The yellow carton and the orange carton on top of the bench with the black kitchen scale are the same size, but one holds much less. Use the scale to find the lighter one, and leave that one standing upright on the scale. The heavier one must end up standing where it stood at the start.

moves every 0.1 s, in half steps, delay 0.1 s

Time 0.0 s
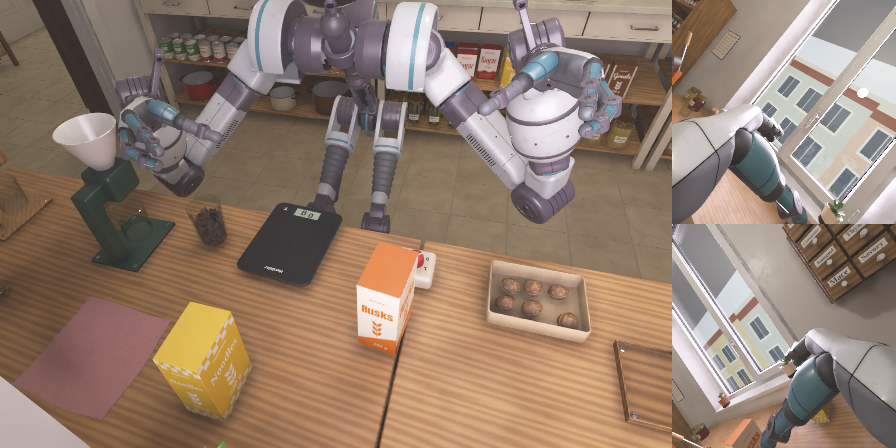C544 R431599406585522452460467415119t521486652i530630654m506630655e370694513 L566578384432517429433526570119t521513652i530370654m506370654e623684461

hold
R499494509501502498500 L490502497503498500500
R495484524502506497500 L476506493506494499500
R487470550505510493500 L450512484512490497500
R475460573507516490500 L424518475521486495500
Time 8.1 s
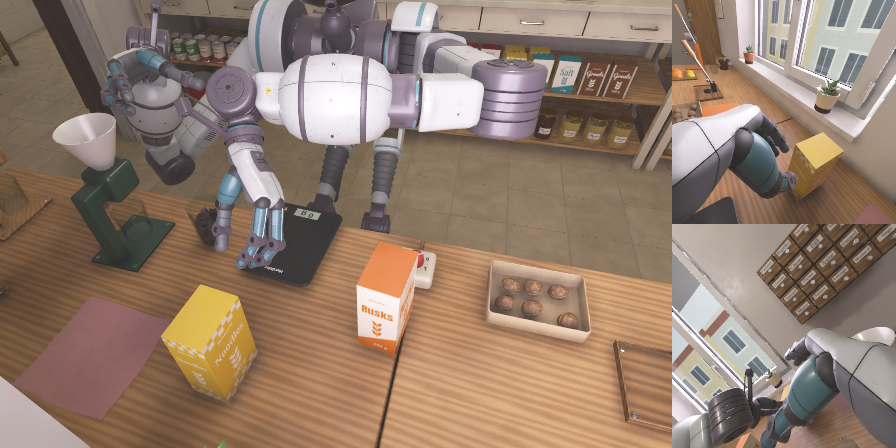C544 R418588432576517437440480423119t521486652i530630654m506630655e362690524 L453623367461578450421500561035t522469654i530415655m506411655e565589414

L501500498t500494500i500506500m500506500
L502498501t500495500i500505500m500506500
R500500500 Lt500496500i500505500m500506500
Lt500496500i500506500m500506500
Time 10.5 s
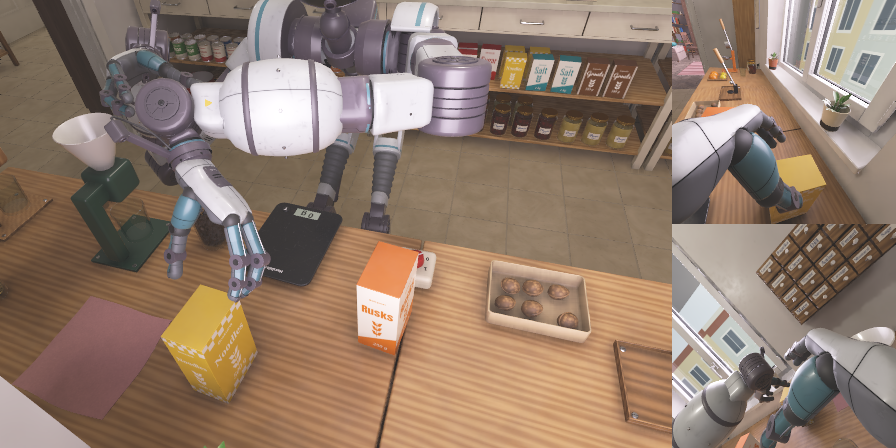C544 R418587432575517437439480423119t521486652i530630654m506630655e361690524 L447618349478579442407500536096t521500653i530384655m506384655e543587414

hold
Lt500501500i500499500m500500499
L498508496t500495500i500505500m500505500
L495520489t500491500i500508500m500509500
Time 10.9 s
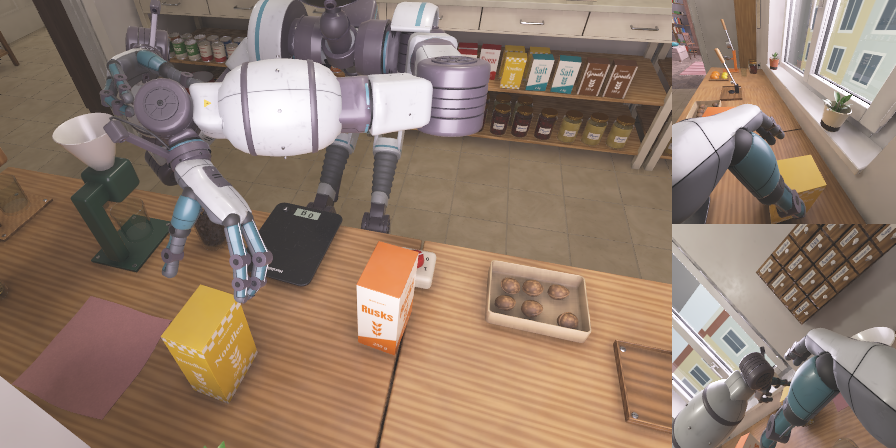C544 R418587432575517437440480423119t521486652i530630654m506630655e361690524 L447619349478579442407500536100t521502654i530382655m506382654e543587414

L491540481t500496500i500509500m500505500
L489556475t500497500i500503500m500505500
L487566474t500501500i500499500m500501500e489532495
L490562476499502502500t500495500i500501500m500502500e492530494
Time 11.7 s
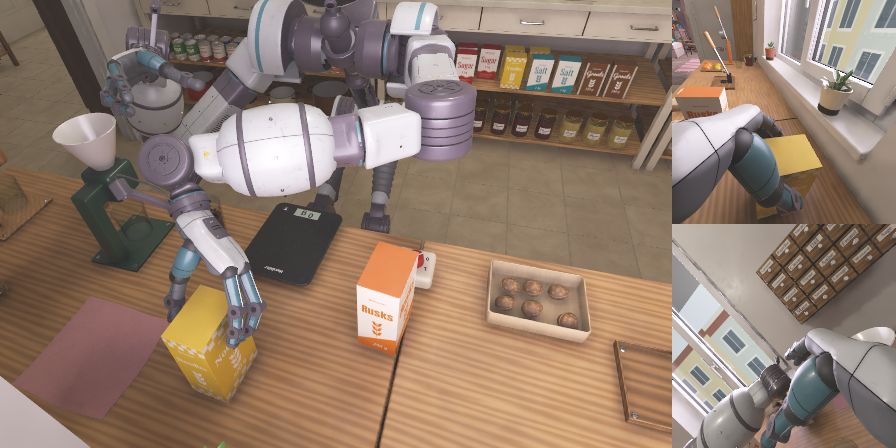C544 R418588432575517437440480423119t521486652i530630654m506630655e362690524 L444638341478579442407500536085t521495653i530389655m506389654e539597412

Lt500497500m500501500e500500500
Lt500501500i500500499m500499500
Li500499500m500501500
Lt500497500i500502500m500504500
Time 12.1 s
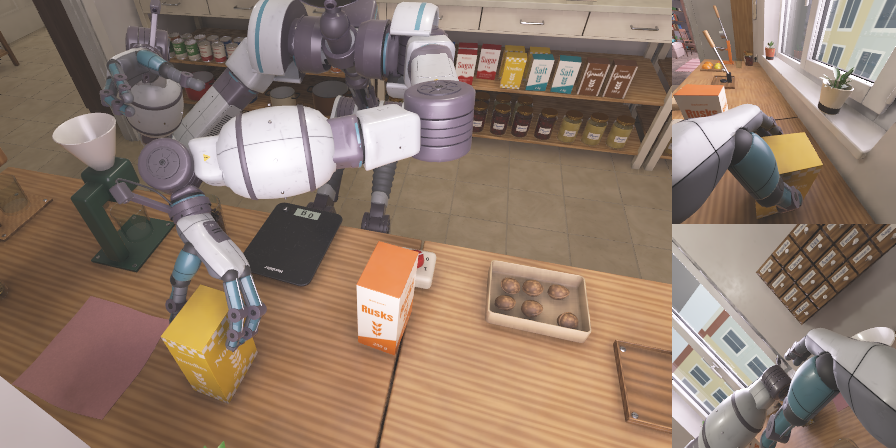C544 R418587432575517437440480423119t521486652i530630654m506630655e361690524 L444638341478579442407500536085t521495653i530389654m506389654e539597412

Lt500495500i500505500m500505500
Li500504500m500505500
Lt500496500i500505500m500505500
Lt500496500i500505500m500505500
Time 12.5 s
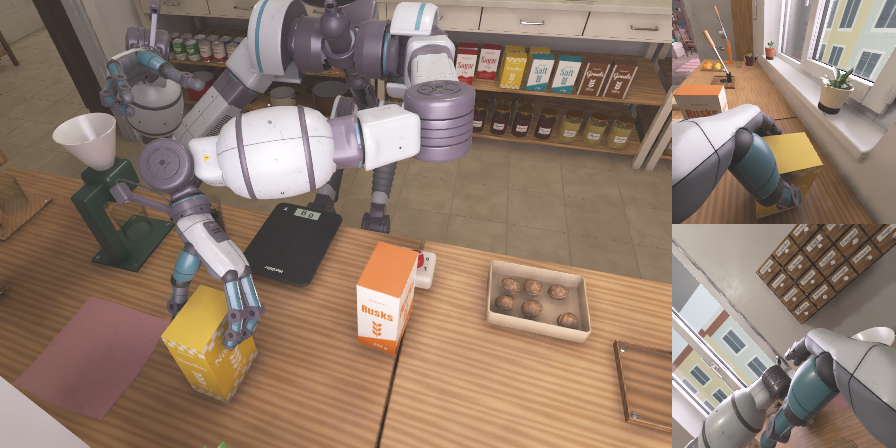C544 R418587432575517437440480423119t521486652i530630654m506630655e361690524 L444638341478579442407500536075t521490653i530393655m506396655e539597412

Lt500496500i500505500m500505500
Lt500496500i500505500m500501500
Lt500496500i500505500m500499500
Lt500501500i500501500m500501500
Lt500493500i500504500m500504500
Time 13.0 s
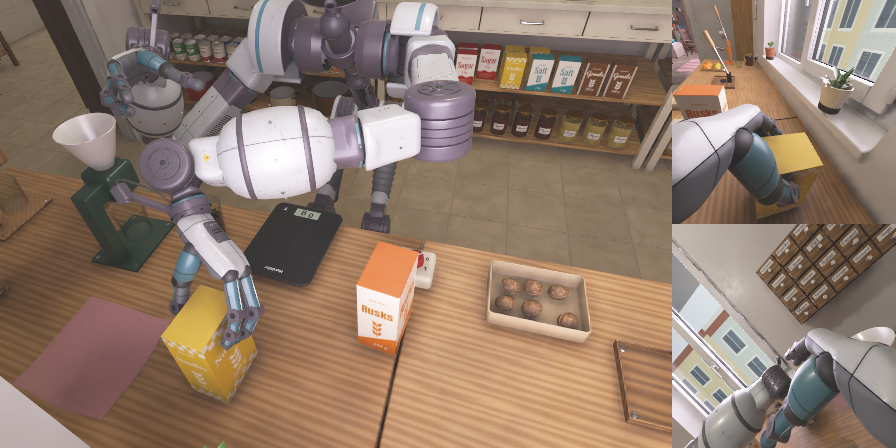C544 R418587432575517437440480423119t521486652i530630654m506630655e361690524 L444638341478579442407500536068t521487653i530398655m506398655e539597412

Lt501485499i500509499m500507499
Lt501480498i500513499m500508499
hold
L500500500t501480497i500514498m500509498
Lm500509498
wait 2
L500488500
L499472502
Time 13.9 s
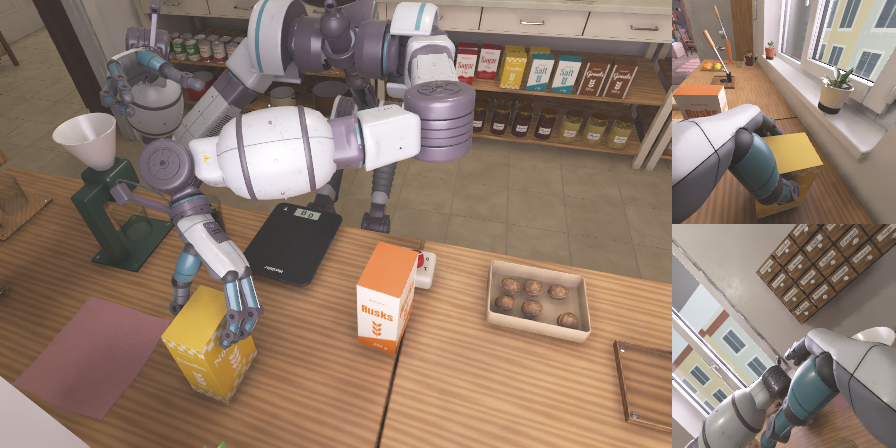C544 R418588432575517437440480423119t521486652i530630654m506630655e361690524 L444637341478579443407500536063t521484653i530401654m506400654e539597412

L503450507
L507434517500504500500
L516436543500510500500e538464505
L525456575500518500500e566470503
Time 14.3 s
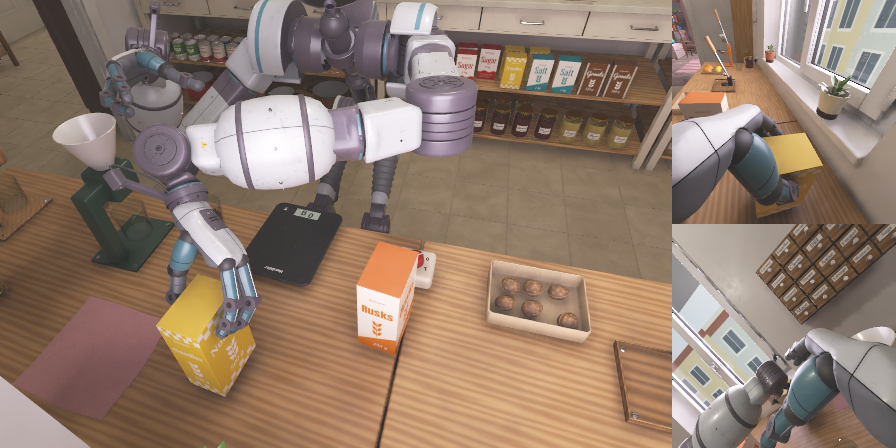C544 R417588431576517437440480423119t521486652i530630654m506630655e361690523 L445627345476579443408500539063t521484653i530401654m506400654e542592413

L535480596500524500500e582482502
L539490604500526500500e584490503
L538498608500526500500e583498505
L535500609503526500500e576496507
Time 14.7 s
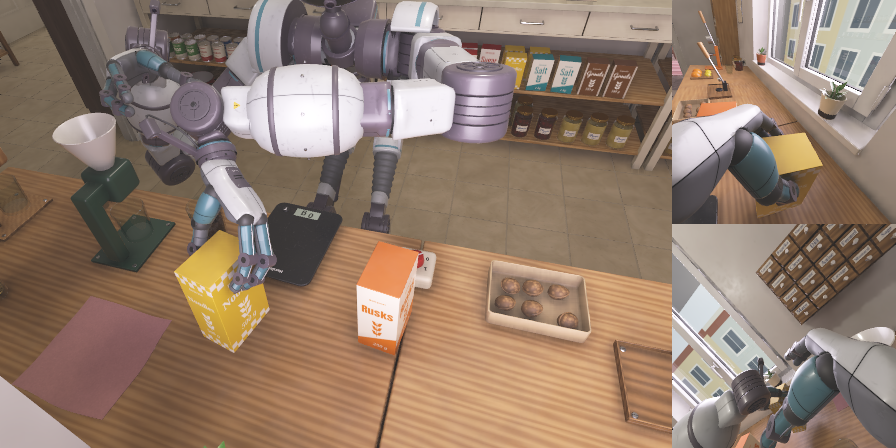C544 R418588432576517437440480423119t521486652i530630654m506630655e362690524 L452624366466578447416500555063t521484653i530401654m506400654e560589414

L537500610503526500500e575498509
L537496610503528500500e572494512
L539498611503528500500e567498513
L538498608503526500500e561498514
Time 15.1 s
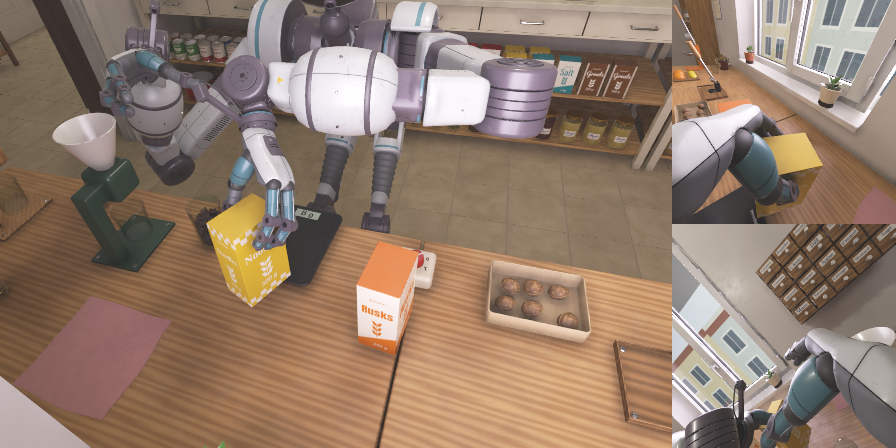C544 R418588432576517437440480423119t521486652i530630654m506630655e362690524 L458624385458578454427500568063t521484653i530401654m505400654e574589416

L535502606503526500500e554500514
L533504602501526498500t503479498i499513499e550500513
L526514580501520498500e537502510
L515526548503512500500
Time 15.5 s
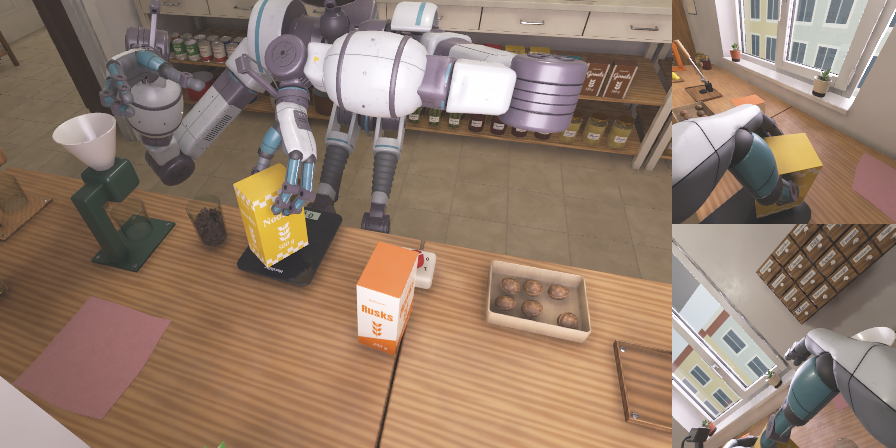C544 R418587432576517437440480423119t521486652i530630654m506630655e362690524 L465625407450578462440501580063t521484653i529401654m505400654e584589418

L506526519503506500500
hold
hold
L500496503
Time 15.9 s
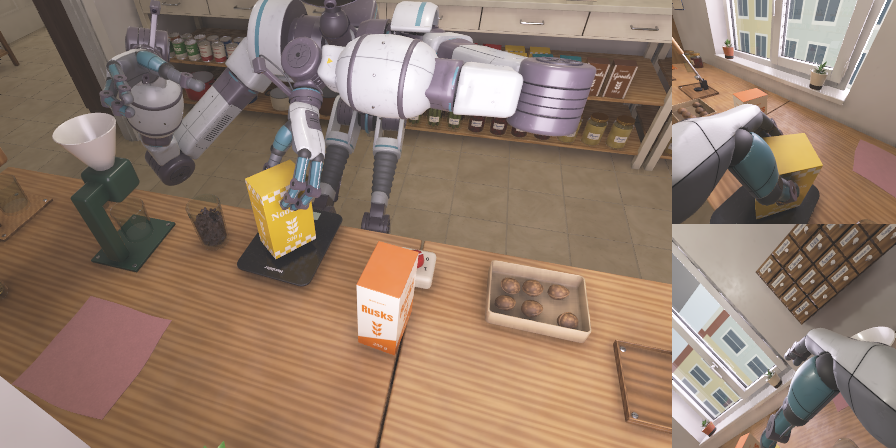C544 R418588431576517437440480423119t521486652i530630654m506630655e362690524 L466629411449579465443500582063t521484653i529401654m505400654e586591418

hold
hold
L500506500
L500514500
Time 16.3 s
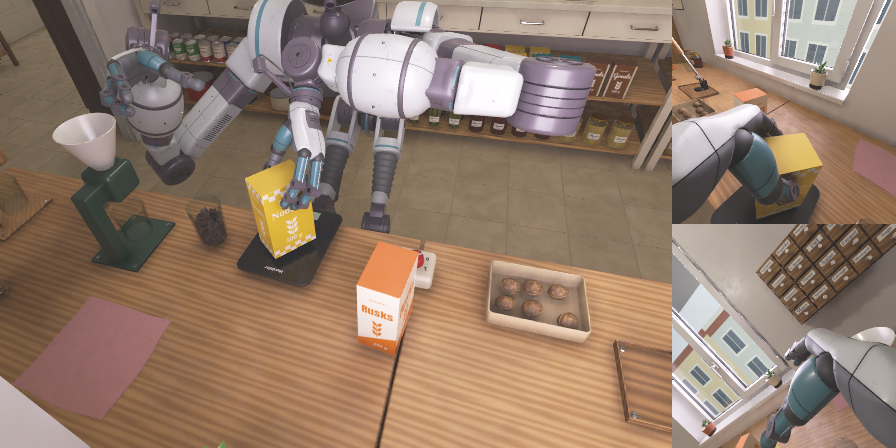C544 R418588431575517437440480423119t521486652i530630654m506630655e362690524 L466629411449579465443500582063t521484653i529401654m505400654e585591418

L500518503
L499520502t502484498i500510499m501506499
L500514500t501495500i500503500m500502500
Lt500501500i500499500m500499500
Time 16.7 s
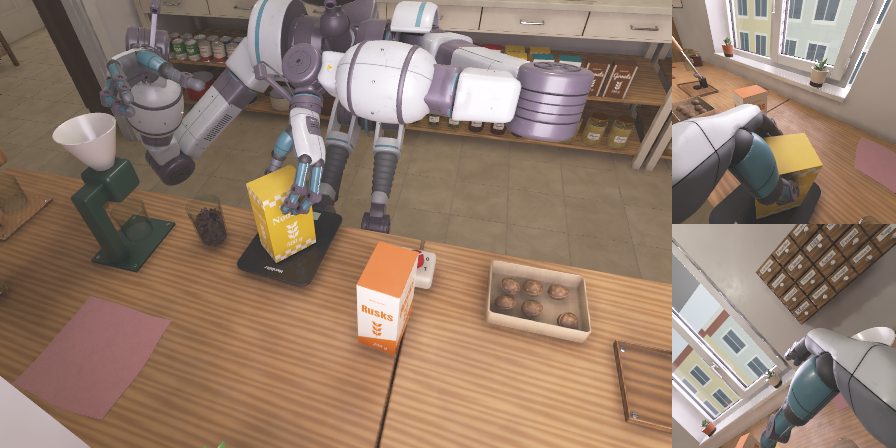C544 R418588432575517437440480423119t521486652i530630654m506630655e362690524 L466633411449579465443500582064t521484653i529401654m506400654e585594418

hold
Lt499500500i500499500m500499500
Lt499500500i500499500m500499500
Lt499502500i500497500m500497500
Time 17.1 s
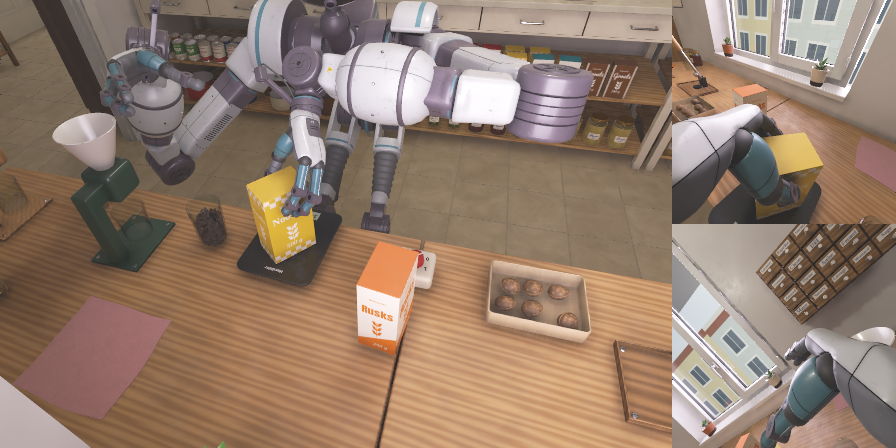C544 R418587432575517437440480423119t521486652i530630654m506630655e362690524 L466633411449579465443500582068t521487653i529399655m505399654e585594418

Lt500506500i500493500m500494500
Lt500509500i500493500m500492500
Lt500505500m500495500
hold
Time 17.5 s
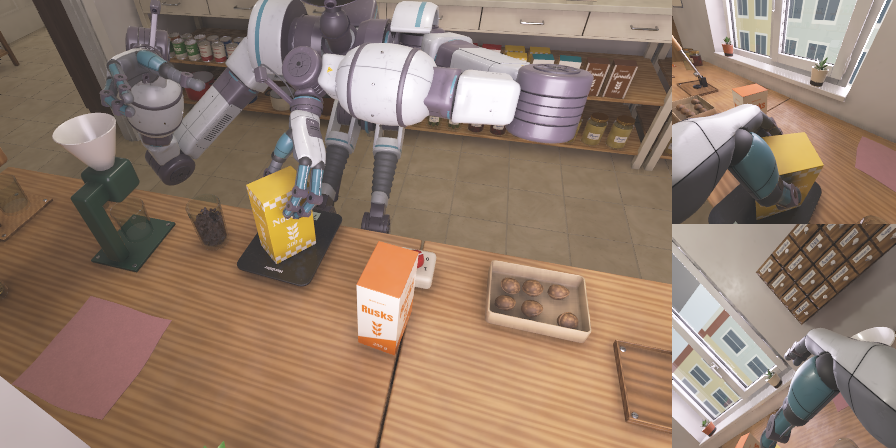C544 R418587432575517437440480423119t521486652i530630654m506630655e362690524 L466633411449579465443500582082t521494653i529392655m505392654e585594418

hold
hold
hold
Lt500497500i501504500m500504500
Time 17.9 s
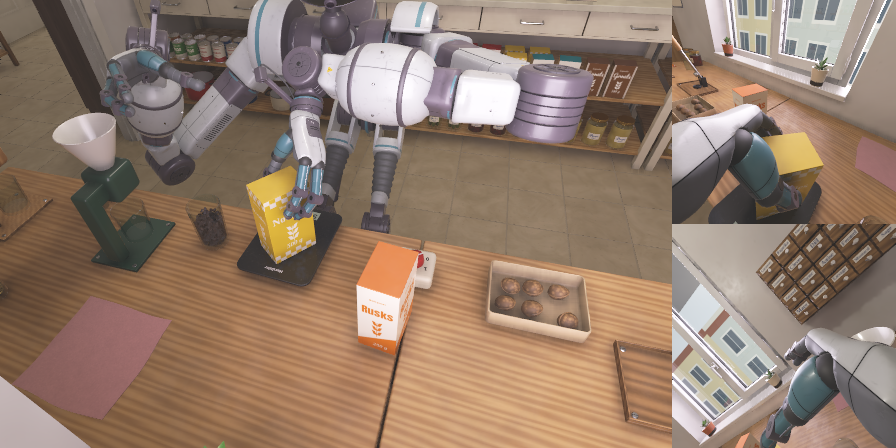C544 R418587432575517437440480423119t521486652i530630654m506630655e362690524 L466633411449579465443500582083t521494653i529391655m505391654e585594418

Lt500495500i501505500m500505500
Li500505500m500505500
Lt500496500i500505500m500505500
Lt500496500i500505500m500505500
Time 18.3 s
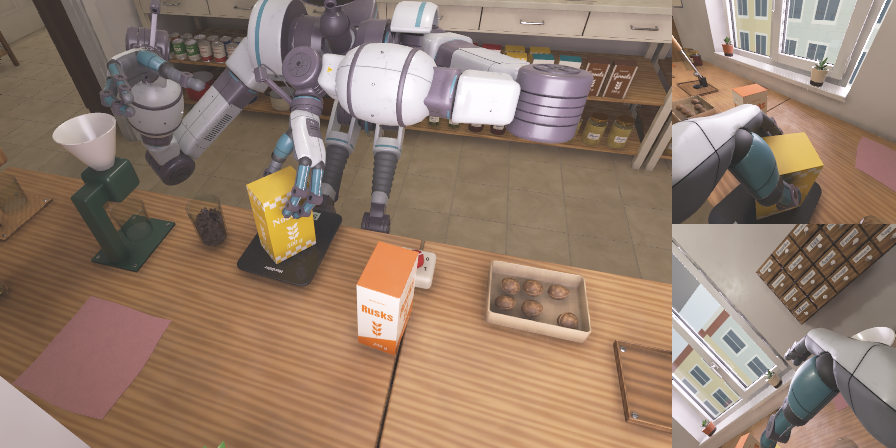C544 R418587432575517437440480423119t521486652i530630654m506630655e362690524 L466633411449579465443500582073t521490653i530396655m505396654e585594418

Lt500496500i500505500m500505500
Lt500496500i500501500m500505500
Lt500498500i500502500m500501500
Lt501490499i500507499m500503499
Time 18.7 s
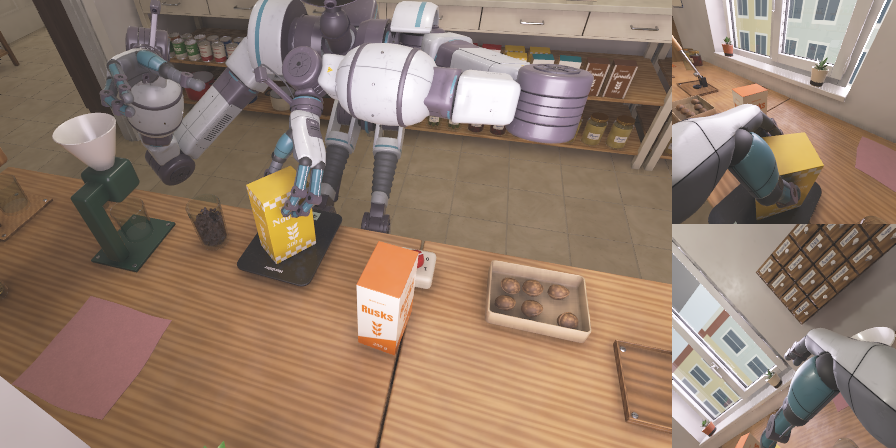C544 R418587432575517437440480423119t521486652i530630654m506630655e362690524 L466633411449579465443500582067t521487653i530399655m505400655e585594418

Lt501482499i500512499m501505499
Lt501480498i500513499m501507499
Lt501479498i500515499m500509499
hold
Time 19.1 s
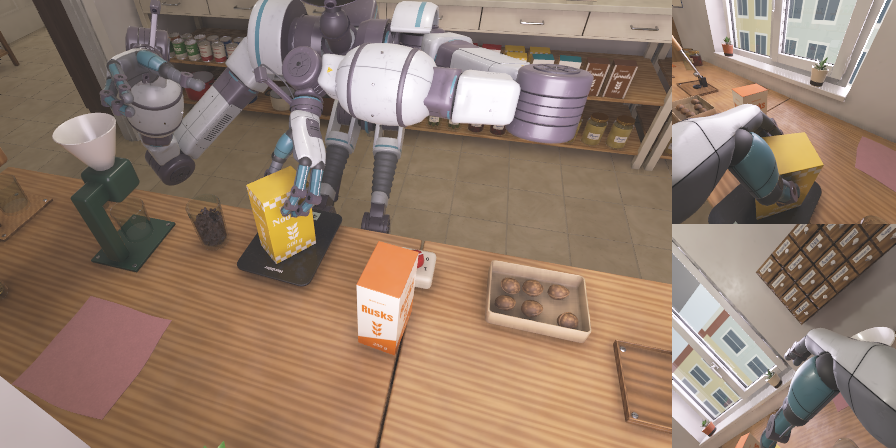C544 R418587432575517437440480423119t521486652i530630654m506630655e362690524 L466633411449579465443500582064t521485653i530401655m506401654e585594418

hold
hold
L498482499e499484504
L496464492500498500500e497476505
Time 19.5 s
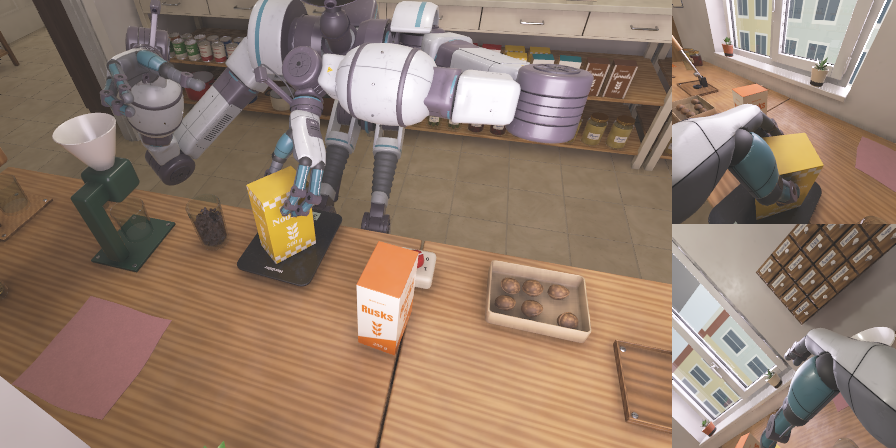C544 R418587432575517437440480423119t521486652i530630654m506630655e361690524 L466633411449579465443500582063t521485653i530402655m505401655e585593418

L488452462500490500500e484476501
L478452430500482500500e471478496
L471472406500476500500e457486491
L467490395500472500500e443498487
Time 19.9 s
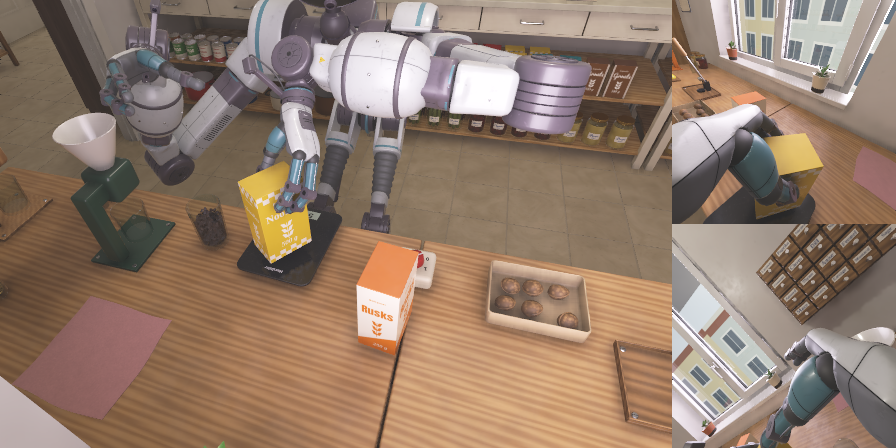C544 R418587432575517437440480423119t521486652i530630654m506630655e361690524 L463625401452579461436500577063t520485653i530402655m505401655e580589417

L466498390500470500500t503479497i499513498e439500486
L466500390498472499500e433502487
L466498390497472500500e432502488
L466498390497472500500e424502490
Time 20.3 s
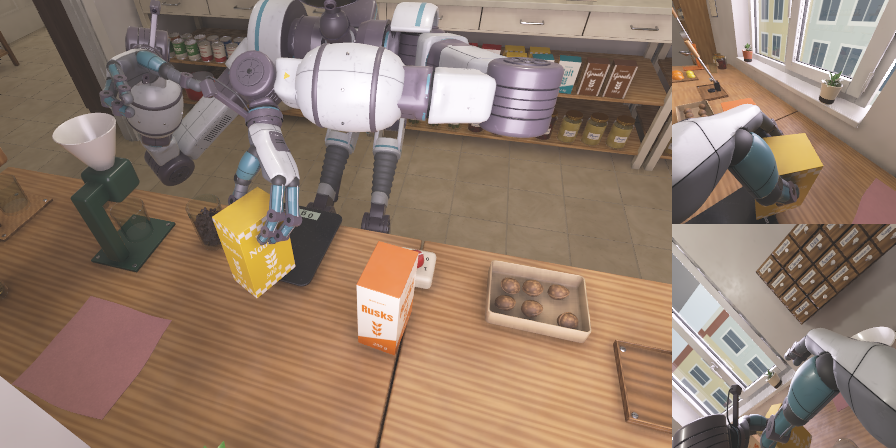C544 R418587432575517437439480423119t521486652i530630654m506630655e361690524 L456625375463580452420500561063t520485653i529402655m505401655e566589415

L464498388497470500500e420502492
L464498388497470500500e413502494
L464500388497472500500e409508497
L465498391497472500500e406506501
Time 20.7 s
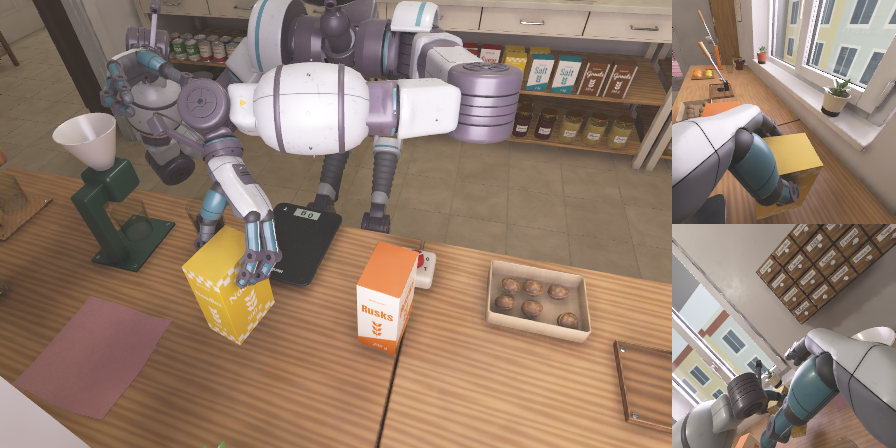C544 R418588431575517437439480423119t521486652i530630654m506630655e362690524 L449625354473580446411500545063t520485653i529402655m505401655e548590413

L468516401497474500500e406516501
L473530417496478499500e416522504
L484542450496486499500e447528502
L495538479e480524498
